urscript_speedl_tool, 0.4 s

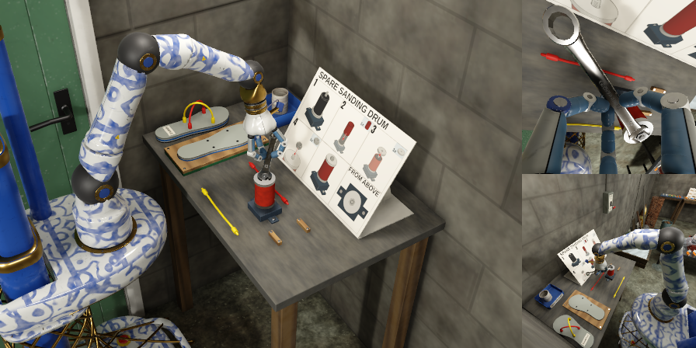R 12 1131 1427, 16 98 -13, 33 -18 -93, 9, tips 0 -8 132, 21 11 133, -6 2 133. Base. Camera 1248, 0 64 77, 100 0 0

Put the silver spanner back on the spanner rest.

speedl(in_tool([-0.014, -0.006, -0.003, 0.01, 0.03, -0.16]), a=5)
rq_move(255)
set_thumb([0.000, 0.000, 0.000])
set_index([0.000, 0.000, 0.000])
set_middle([0.000, 0.000, 0.000])
set_base([-0.001, 0.000, 0.001])
